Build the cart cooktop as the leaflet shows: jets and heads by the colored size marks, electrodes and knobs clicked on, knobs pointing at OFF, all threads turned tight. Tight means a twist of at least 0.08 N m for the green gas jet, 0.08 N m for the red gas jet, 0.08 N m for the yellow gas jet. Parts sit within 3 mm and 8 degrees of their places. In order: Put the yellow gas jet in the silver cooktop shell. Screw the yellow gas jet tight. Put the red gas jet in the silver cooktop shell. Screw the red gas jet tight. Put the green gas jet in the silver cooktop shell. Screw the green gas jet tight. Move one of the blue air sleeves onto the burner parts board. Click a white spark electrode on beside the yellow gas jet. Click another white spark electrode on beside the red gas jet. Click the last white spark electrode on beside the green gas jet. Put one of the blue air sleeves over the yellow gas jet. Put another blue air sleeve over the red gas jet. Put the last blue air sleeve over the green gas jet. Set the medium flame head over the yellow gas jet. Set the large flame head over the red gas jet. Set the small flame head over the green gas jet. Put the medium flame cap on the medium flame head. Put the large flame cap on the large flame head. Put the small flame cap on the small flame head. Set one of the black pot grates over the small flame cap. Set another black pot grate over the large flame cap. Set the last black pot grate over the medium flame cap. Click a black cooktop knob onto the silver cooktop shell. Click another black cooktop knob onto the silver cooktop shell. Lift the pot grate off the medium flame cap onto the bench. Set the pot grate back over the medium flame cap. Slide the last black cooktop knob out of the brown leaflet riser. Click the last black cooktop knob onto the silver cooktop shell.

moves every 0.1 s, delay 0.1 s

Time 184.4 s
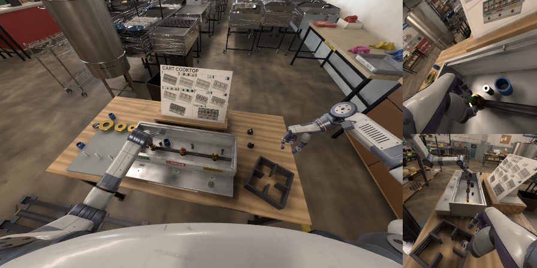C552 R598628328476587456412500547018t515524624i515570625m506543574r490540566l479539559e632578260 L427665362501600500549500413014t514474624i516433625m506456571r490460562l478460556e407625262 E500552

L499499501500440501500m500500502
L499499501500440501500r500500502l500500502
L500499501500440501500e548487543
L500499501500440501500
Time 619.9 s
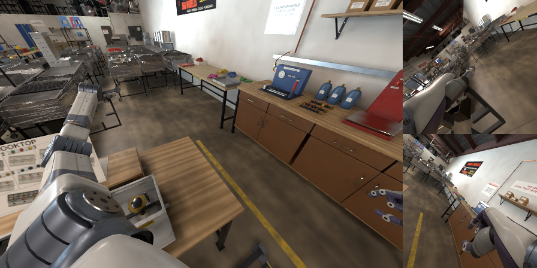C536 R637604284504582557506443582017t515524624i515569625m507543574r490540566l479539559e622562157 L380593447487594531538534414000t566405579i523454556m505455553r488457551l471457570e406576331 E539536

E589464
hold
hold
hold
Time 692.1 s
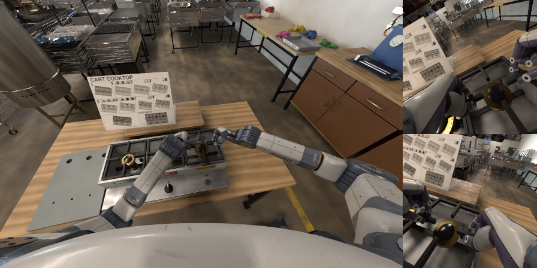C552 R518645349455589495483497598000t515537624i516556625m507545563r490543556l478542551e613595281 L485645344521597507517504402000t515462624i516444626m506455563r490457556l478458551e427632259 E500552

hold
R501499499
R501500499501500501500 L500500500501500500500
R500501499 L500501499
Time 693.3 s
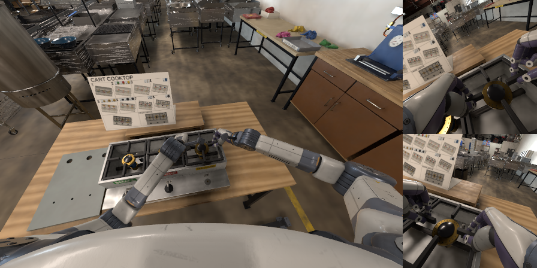C552 R518648350454589496483495598000t516538624i516556626m507545563r490543556l478542551e612596280 L485648344521597509517505402000t515462624i516443626m506455563r490457556l478458551e426632258 E500552

hold
hold
hold
hold
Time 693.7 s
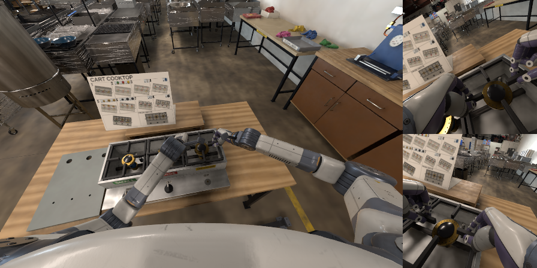C552 R518648349454589496483496598000t516538624i516556626m507545563r490543556l478542551e612596280 L485648344521597508517504402000t515462624i516443626m506455563r490457556l478458551e427632258 E500552

Ri506472486
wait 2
R500498500 L500498500
L500497500
R500498501
R500500500 L500500500
R500502500 L500503500
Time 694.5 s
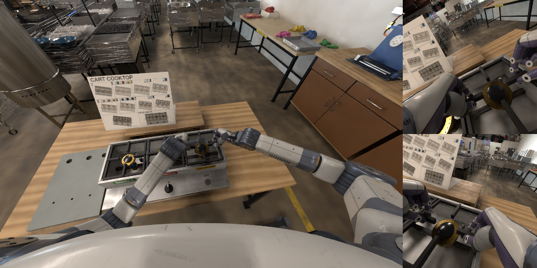C552 R518648350454589496483496598000t516538624i516556626m507545563r490543556l478542551e612596280 L485647344521597508517504402000t515462624i516443626m506455563r490457556l478458551e427632258 E500552

R500504499 L500504499
R500503499 L500503499
hold
R500501499
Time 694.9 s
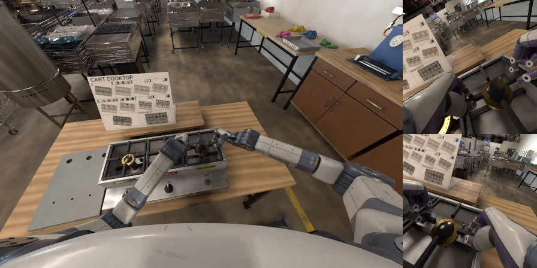C552 R518649350454589496483495598000t515538624i516556626m507545563r490543556l478542551e612597280 L485649345521597509517505402000t515462624i516443626m506455563r490457556l478458551e427632257 E500552

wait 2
R500502499t501516494i503482493 L500502499t502484494i503519493
Rt500503499i500497499 Lt500497499i500503499
R500501499t500498500i500502500 L500501500t500502500i500498500
Rt500496500i500503500 Lt500504500i500497500
Rt500492500i499507499m500500502r500499501l500499501 L500501500t500508500i499493499m500500502r500501501l500501501
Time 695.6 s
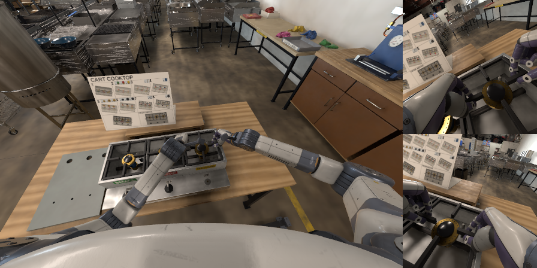C552 R518649350454589496483495598000t515537624i516559626m507545563r490543556l478542551e612597280 L485649345521597508517505402000t515463624i516441626m506455563r490457556l478458551e427632258 E500552

Rt500487500i499512499r501497503l500500503 Lt500515500i499487499r500500503l500500503
Rt500490500m500499507r500498506l501498505 Lt500511500i499490499m500501507r500502506l501502505
Ri500505500m500499504r500499504l501499503 Lt500506500i500495500m500503506r500501503l500501503
R500500501m499500506r500500503l501498505 Lm500501507r500503504l501502505
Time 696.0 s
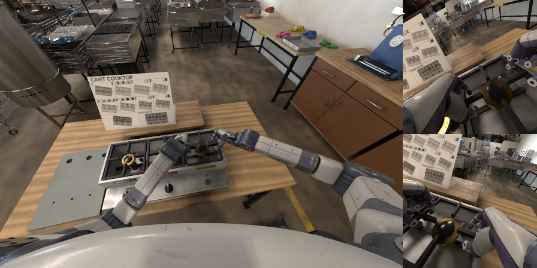C552 R518649350454589496483496598018t515525624i515570625m507544567r490540560l478540555e612597280 L485649344521597508517505402018t515476624i515430625m506456567r490458560l478460555e427632257 E500552

Rm499500505r500500502 Li500501500m500500505r500502504
R500500501m500500505r500500502 Ll501501503
Rr500500502l500500502 Ll500500502
Rr500500502 Lm500500501r500499501
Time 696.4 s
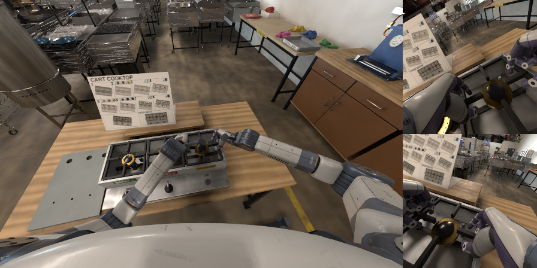C552 R518649350454589496483496598018t515524624i515570625m507544573r490540564l478539559e612597280 L485649344521597508517505402018t515476624i515430625m507457573r490461565l479461559e427632257 E500552

Rr500500502 Lr500499501
R500494500r500500502 L500494500
R500484500 L500485500
R500472501 L500473500
R500462501 L500464500
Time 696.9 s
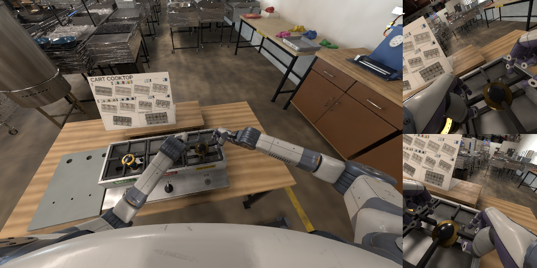C552 R518645350454589496483496598018t515524624i515570625m507544574r490540566l478539560e612596280 L485645344521597508517505402018t515476624i515430625m507457574r490460566l478461560e427632258 E500552

R501461504500503502500 L500465500499504502500
R503468509500510505500 L500476500498510504500
R505476513500516508500e501501497 L500486500497515505500
R508479515501518509500 L499491499496518505500
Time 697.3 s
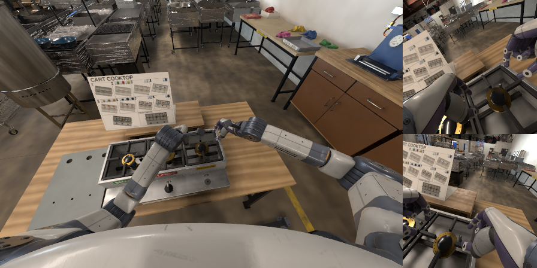C552 R519631353450587501492495600018t515524624i515570625m507544574r490540566l478539560e614592282 L485633344518598505508504400018t515476624i515430625m507457574r490460566l478461560e428630266 E500552

R512480515501518509500 L499492499496519504500
R515482514501518509500 L499493499497519504500
R519483514501518509500 L500493500498519504500
R522484513501519508500 L499494500499520503500
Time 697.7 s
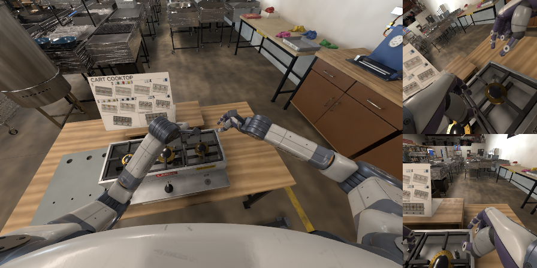C552 R523623359442580514515494599018t515524624i515570625m507544574r490540566l478539560e615594279 L484631343513599497485499401018t515476624i515430625m507457574r490460566l478461560e423627272 E500552

R524485512501519508500 L498495500499520502500
R525486511501518509500 L497495501500520501500
R528488510502518509500e506502489 L498495501501519501500
R531488508502519508500 L498494501502519500500
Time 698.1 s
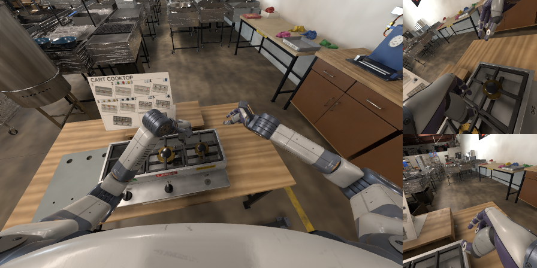C552 R534616365438571533544497590018t515524624i515570625m507544574r490540566l478539560e616597275 L483628344507600493454497411018t515476624i515430625m507457574r490460566l478461560e418623277 E500552

R533490506501519508500 L498494502502519500500
R534490505501518508500 L496494503503519499500
R535492504502518507500 L496494503505519498500
R537492502502519507500e508499487 L496495504506519497500
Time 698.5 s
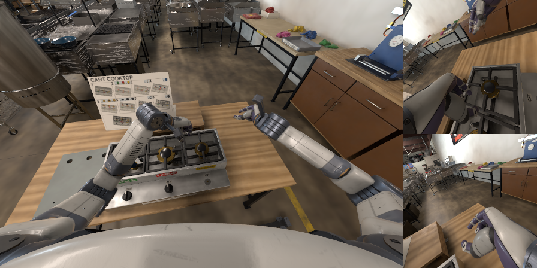C552 R548611368442563551567501575018t515524624i515570625m507544574r490540566l478539560e618597269 L482626344506600496432501427018t515476624i515430625m507457574r490460566l478461560e413619279 E500552

R538493499502519508500 L496494505507519497500
R540493498502519508500 L495494506508518496500
R540495496502519507500 L495494507509516496500
R541496495502519506500 L494495507509516495500
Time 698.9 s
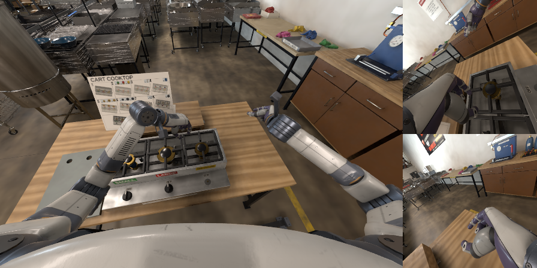C552 R564608368451556567584508554018t515524624i515570625m507544574r490540566l478539560e622597263 L481623347511599504415511448018t515476624i515430625m507457574r490460566l478461560e408616280 E500552

R542497492502519506500e509495485 L494494508511516495500
R541497490502519506500e510493485 L493495510512514494500
R538497490503517505500e508493486 L492495511513512494500
R529498492502513504500 L492495512514512493500
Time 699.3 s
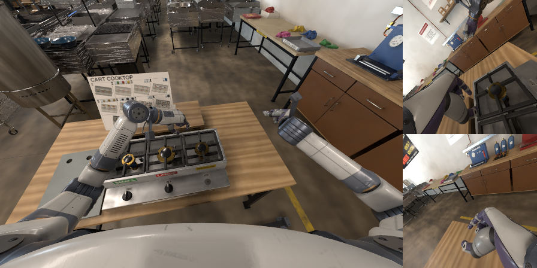C552 R582606365467550580594514531018t515524624i515570625m507544574r490540566l478539560e625595257 L478620351521596517408525470018t515476624i515430625m507457574r490460566l478461560e404615279 E500552

R519498495501509503500 L491494513515511493500
R509499498 L490495513516510493500
L489496514517508494500
L488496515517506494500
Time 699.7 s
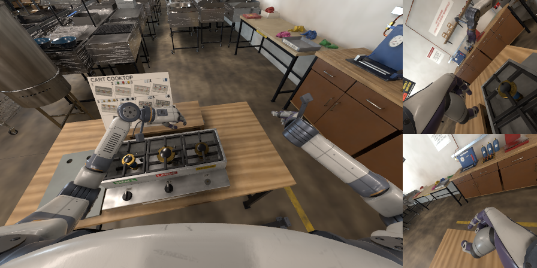C552 R589606363474547584596517521018t515524624i515570625m507544574r490540566l478539560e627594253 L475618357534588533408539491018t515476624i515430625m507457574r490460566l478461560e402615276 E500552

L487495516518505494500
L486496516518504493500
L484496516518503494500
L482496517519501494500
